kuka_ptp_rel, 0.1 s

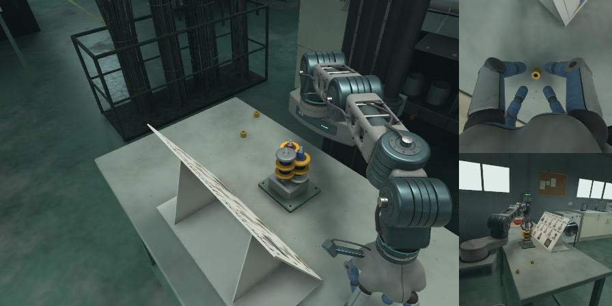R joints -27 -27 68 28 3 76 -122, 560 537 894, 9 10 -99, -99 15 -7, 56, tips 0 -37 157, 37 0 158, 0 37 158, -37 0 158. Torso joints 574. Base. Camera 894 598 1503, -41 -64 -65, -80 59 -6

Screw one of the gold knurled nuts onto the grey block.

PTP_REL {A1 0.43, A2 -0.42, A3 0.29, A4 0.38, A5 -0.10, A6 -0.69, A7 0.10}
GRIP(30.0)
SET_thumb({thumb_x 0.0, thumb_y 1.4, thumb_z 0.1})
SET_index({index_x -1.2, index_y 0.0, index_z 0.1})
SET_middle({middle_x 0.0, middle_y -1.8, middle_z 0.1})
SET_ring({ring_x 1.2, ring_y 0.0, ring_z 0.1})
